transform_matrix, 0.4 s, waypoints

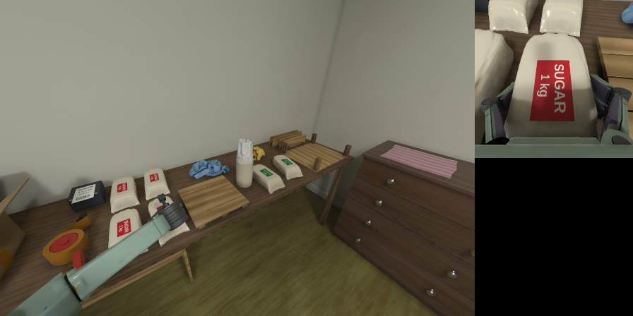R 840 70 23, 73 22 -65, 28 -96 0, 108. Base. Camera 240 -34 597, 81 -32 -48, -37 -93 0
matrix: 0.623 0.284 0.729 0.840 0.186 -0.959 0.215 0.070 0.760 0.001 -0.650 0.023; gripper: 0.108
base: 0.000 0.000 0.000

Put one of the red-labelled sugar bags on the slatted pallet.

matrix: 0.623 0.287 0.728 0.840 0.188 -0.958 0.217 0.071 0.759 0.001 -0.651 0.023; gripper: 0.090
